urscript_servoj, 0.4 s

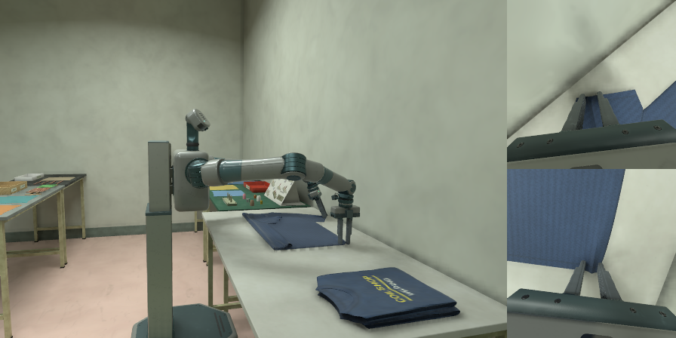R joints 102 38 -124 69 -71 69 -65, 725 -380 14, 0 0 -100, 100 0 0, 29. L joints 86 18 -95 57 86 -59 8, 860 94 18, 35 -22 -91, -54 -84 0, 29. Torso joints 613. Base. Camera -89 -1793 520, 25 96 -11, 97 -25 1
servoj([1.7827, 0.6702, -2.1631, 1.2108, -1.2369, 1.2112, -1.1404]) # right
rq_move(197) # right
servoj([1.5026, 0.3101, -1.6518, 0.9976, 1.5091, -1.0235, 0.1397]) # left
rq_move(197) # left
set_torso([0.613])
set_base([0.000, 0.000, 0.0000])

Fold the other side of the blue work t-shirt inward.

servoj([1.7858, 0.6830, -2.1674, 1.2391, -1.2451, 1.2030, -1.1258]) # right
rq_move(215) # right
servoj([1.5011, 0.3032, -1.6517, 0.9910, 1.5123, -1.0302, 0.1390]) # left
rq_move(223) # left
set_base([0.000, 0.000, -0.0001])
